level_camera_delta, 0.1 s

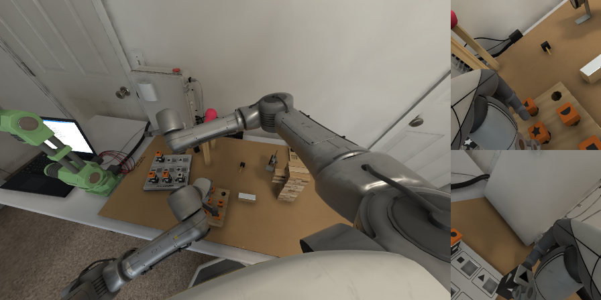R -213 512 499, 1 100 -1, -16 1 99, 11, tips 15 32 134, 17 69 135, 7 49 68, -11 47 60. L -75 609 275, 0 100 0, -21 0 -98, 18, tips 15 -27 134, 16 -75 136, 7 -47 80, -11 -44 71. Base. Head -18 48. Camera 697, 0 74 67, 100 0 0

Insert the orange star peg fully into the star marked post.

R489551522501509501489t501518494i502482494m500500500r500499500 L500500500500500500499t500500500i500500500m500500500r500500500 B500500500
